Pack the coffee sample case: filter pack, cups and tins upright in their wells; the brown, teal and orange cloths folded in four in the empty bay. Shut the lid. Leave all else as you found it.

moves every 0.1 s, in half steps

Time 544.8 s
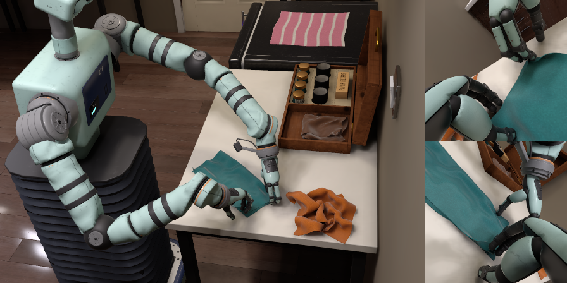C539 R492766503507600505581492557026t512520605i518559605m503559605e404748479 L516768520499600500477500597035t513484604i518437606m503437605e471702598

hold
L497502504
hold
hold
L496502506t500498500i500502500m500501500
Lt501493499i499505499m500503499
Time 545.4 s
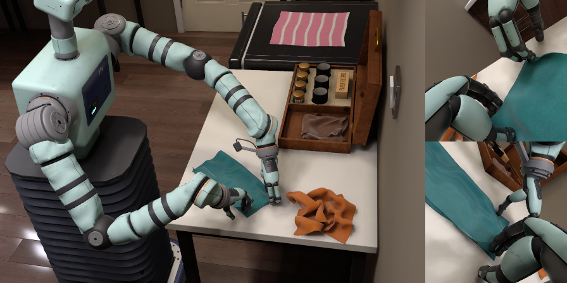C539 R492766503507600505581492557026t512520605i518559605m503559605e404748479 L516768521499600500477499597034t512483604i518437606m503437605e471702598

L497502508t500496500i500504500m500504500
Lt501495499i500504499m500502499
L496502506t501489498i500507499m500503499
L496504506t501484497i499510498m500505499
L496502506t501486497
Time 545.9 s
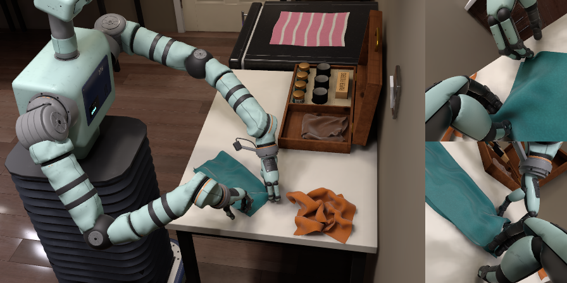C539 R492766504507600505581492557026t512520605i518559605m503559605e404748479 L516769522499600500477499597014t513471602i517448604m504443604e471701600

L495502507t501490497i500506498m500505499
Lt500493498i500505499m500505499
L495500507
L496498509i500504499m500503500
L496500509t500496499i500505499m500503500
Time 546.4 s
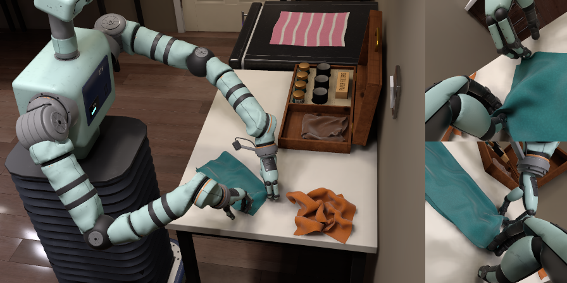C539 R492766503507600505581492557026t512520605i518559605m503559605e404748479 L516769523499600500477500597002t514464601i517451603m504448603e472701602

Lt501496499m500503500
L496500506
L496500509t500495499i500506499m500503500
L496502509i500507498
Lt500494498m500503499
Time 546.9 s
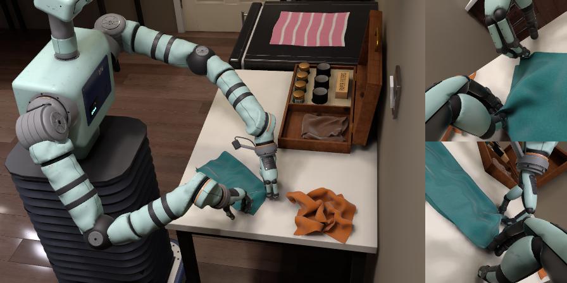C539 R492766503507600505581492557026t512520605i518559605m503559605e404748479 L515769524499600500477500597001t514464601i518452604m503450604e473701603

Lt500493498i500508498m500504499
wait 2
Lt500492497i499508497m500504498
Li499509497
hold
R498496501
R495496498 Lm501504499
R493496495
R492494493
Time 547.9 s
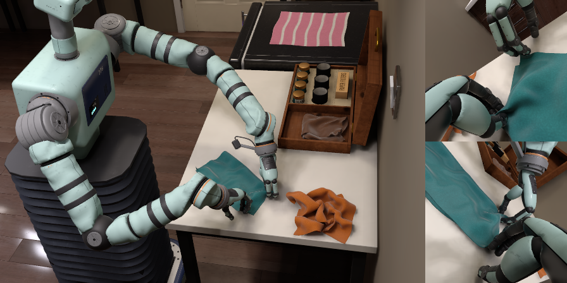C539 R491766503507600505581492557026t512520605i518559605m503559605e403748478 L515769524499600500477500597000t514464602i518452605m504451605e473701603

R490494494 Lt500491497
R489494492t500499500i500501500m500501500
R489492492 Lm500504498
R489492492t500498500i500502500m500501500e496502500 Lm500505498
R489492492i500501500m500501500 Li499510496
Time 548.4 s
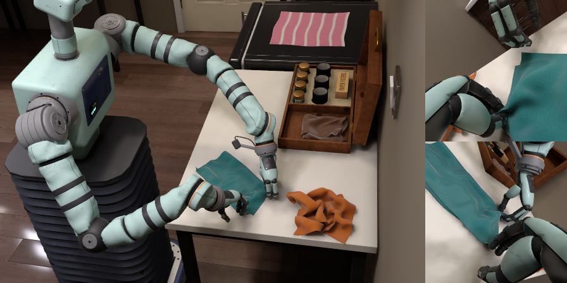C539 R489765500507600505581492557028t512519605i518560605m503560605e400748477 L515769524499600500477500597000t514464602i518452605m504451605e473701603

R489492492t500498500i500501500m500501500
R489492492i500501500m500501500
R490492494m500501500
R491494496
R494494496
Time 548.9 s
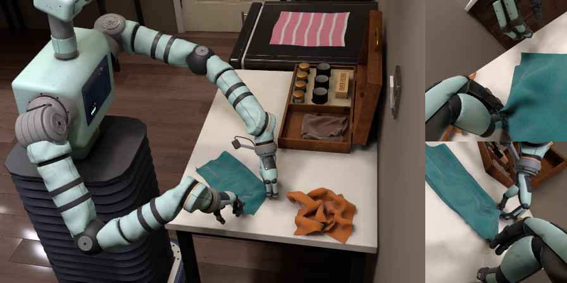C539 R486763498507600505581492557031t512518605i518561605m503561605e398748475 L515769524499600500477500597000t514464602i517452605m504451605e473701603

hold
hold
hold
R502494504500506500500
R505490506499512503500t500499500i500501500m500501500
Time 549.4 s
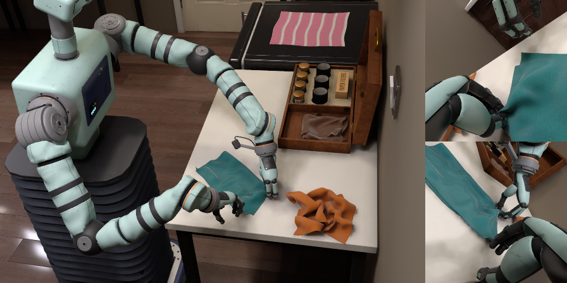C539 R486763498507600505583492555031t512518605i518561605m503561605e398748475 L515769524499600500477500597000t514464602i517452605m504451605e473701603

R509484509499518503500 L498504505
R514478511497524504500
R515478512497528504500
R515480512497530504500
R514482515497530504500
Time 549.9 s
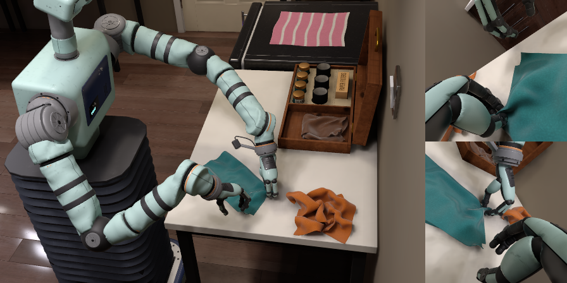C539 R490758500503600501594496533033t512517605i518562605m503562605e403747477 L515769524499600500477500597000t514464602i517452605m504451605e473701604

R512488514499530503500
R510492511498530501500e514508527
R507494510498528501500t501499500i500501500m500501500
R507494510500530500500
R507496510501530502500
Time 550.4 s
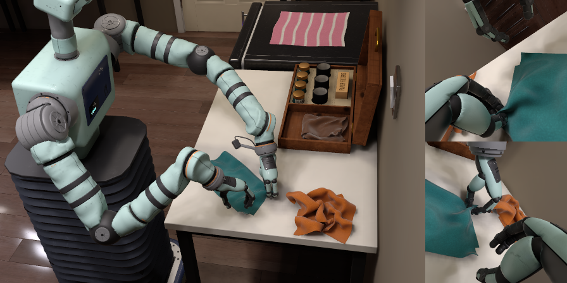C539 R493757502502600501600498504034t513516605i518563605m503563605e406749483 L515769524499600500477500597000t514464602i517452605m504451605e473701603

R507496510499530503500
R507496510498530501500t500499500
R508496512500530500500
R508498512500530500500
R508498512498530501500
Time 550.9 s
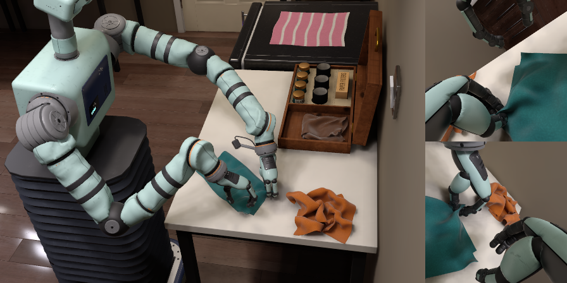C539 R495757505501600500597499475035t513516605i518563605m503563605e410750491 L515769524499600500477500597000t514464602i517452605m504451605e473701603

R506498512498528501500e518496522
R508498512498528501500e520490508
R507498510501530502500e521488505
R505500509501530502500e521490505
R506502508498528501500e520490508
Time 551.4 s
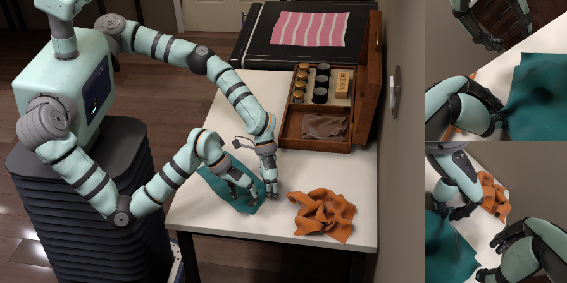C539 R497757507500600500586500449035t513515605i518563605m503563605e415749495 L516769524499600500477500597000t514464602i517452605m504452605e473701604

R509508509500518500500e515492508
R511514512500508500500e509494504
R508522512500504500500e504498500
R508524507
R507522505
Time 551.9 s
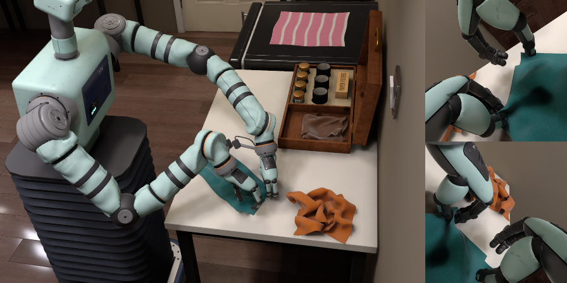C539 R500763509499600500582500443035t513515605i518563605m503563605e417748496 L516769524499600500477500597000t514464602i517452605m504452605e473701604

R505520504
R502516504
R499512503
R498510501
R498508501
